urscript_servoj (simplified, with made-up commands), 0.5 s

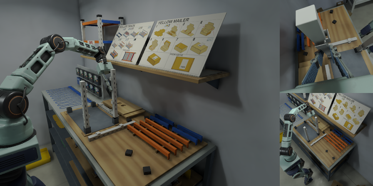R joints -40 49 -18 58 -22 93 -61, 574 153 270, 1 -64 -77, -100 0 -1, 24. Torso joints 407. Base. Camera 70 -777 568, 59 75 -30, 79 -62 1
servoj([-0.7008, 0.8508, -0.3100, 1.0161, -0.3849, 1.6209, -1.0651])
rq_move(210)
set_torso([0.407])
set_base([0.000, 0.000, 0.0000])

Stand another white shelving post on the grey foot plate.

servoj([-0.6971, 0.8600, -0.3040, 1.0206, -0.3780, 1.6100, -1.0606])
rq_move(231)
